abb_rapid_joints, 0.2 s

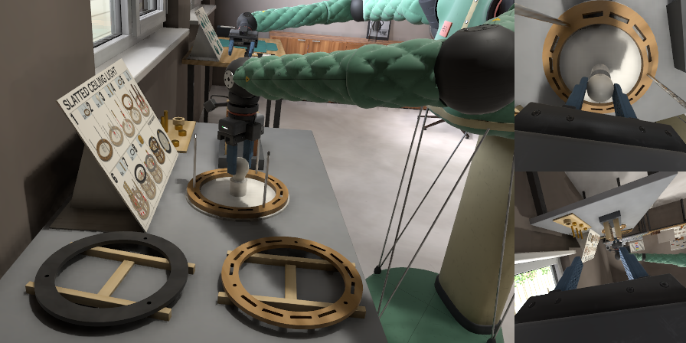R joints 51 81 -61 94 -30 67 90, 702 -524 973, 15 89 -42, -99 17 1, 66. L joints 83 51 -99 108 81 -78 -165, 727 245 838, -1 1 -100, -68 -73 0, 43. Torso joints 666. Camera 791 1214 1259, -10 -91 -41, -99 8 8
T_ROB_R: MoveAbsJ [50.9,80.9,-61.2,93.6,-29.8,66.6,90.2], vmax, fine, tool0;
T_ROB_R: g_MoveTo 66.3;
T_ROB_L: MoveAbsJ [82.9,51.2,-99.1,108.2,80.8,-77.7,-164.6], vmax, fine, tool0;
T_ROB_L: g_MoveTo 43.4;
Set_torso [665.8];

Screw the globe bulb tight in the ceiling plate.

T_ROB_L: MoveAbsJ [82.9,51.2,-99.0,108.2,80.8,-77.7,-164.7], vmax, fine, tool0;
T_ROB_L: g_MoveTo 38.6;
